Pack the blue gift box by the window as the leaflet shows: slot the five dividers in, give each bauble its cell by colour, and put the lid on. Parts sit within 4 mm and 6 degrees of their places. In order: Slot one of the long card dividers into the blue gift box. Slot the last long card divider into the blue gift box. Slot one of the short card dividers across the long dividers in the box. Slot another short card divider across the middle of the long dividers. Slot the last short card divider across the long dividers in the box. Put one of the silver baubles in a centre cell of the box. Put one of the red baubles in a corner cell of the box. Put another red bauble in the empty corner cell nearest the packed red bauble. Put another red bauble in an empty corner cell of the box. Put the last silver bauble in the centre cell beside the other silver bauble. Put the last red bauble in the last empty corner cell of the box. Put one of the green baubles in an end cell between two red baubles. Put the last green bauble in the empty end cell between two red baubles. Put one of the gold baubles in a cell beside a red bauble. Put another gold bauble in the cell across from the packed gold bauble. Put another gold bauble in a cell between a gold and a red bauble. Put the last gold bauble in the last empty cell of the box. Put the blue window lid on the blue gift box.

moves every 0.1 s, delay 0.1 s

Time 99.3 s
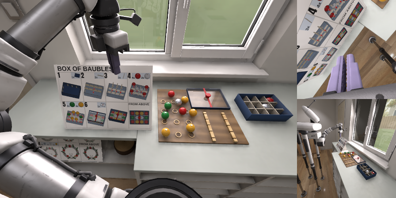C545 R473564342500600500570500429004e425547278 E516545

B489537500
B490534500
B491531500
B492528500
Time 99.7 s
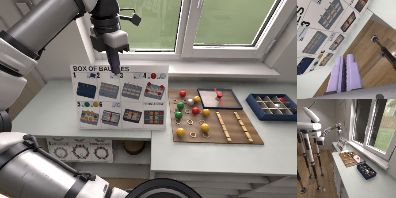C545 R473564342500600500570500429004e426547278 E516545

B493524500
B494520500
B496515500
B497511500
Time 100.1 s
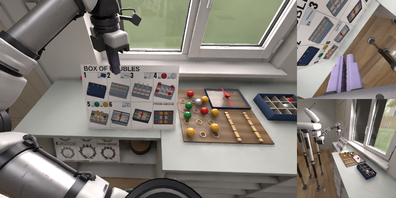C545 R473564342500600500570500429004e426547278 E516545

B498506500
B499503500
B500503500
B500507500
